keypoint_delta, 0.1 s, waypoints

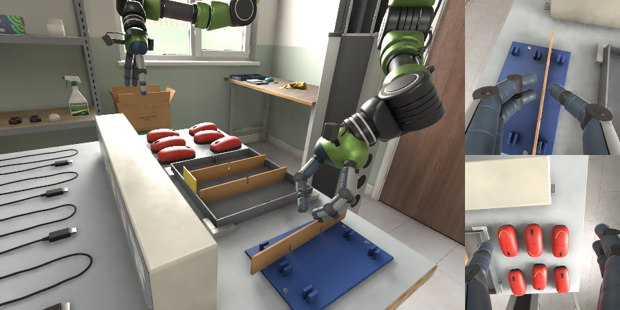R -278 130 755, -9 99 -6, -54 0 84, 126, tips 0 -75 146, 12 74 147, -12 74 147. L 149 253 351, -44 76 -48, -65 10 75, 14, tips 0 16 146, 12 -15 146, -12 -15 147. Camera 333, 2 41 91, 100 -4 0

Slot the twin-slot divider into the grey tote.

R500500500 L500528497503500498496501505t500500500i500500500m500500500
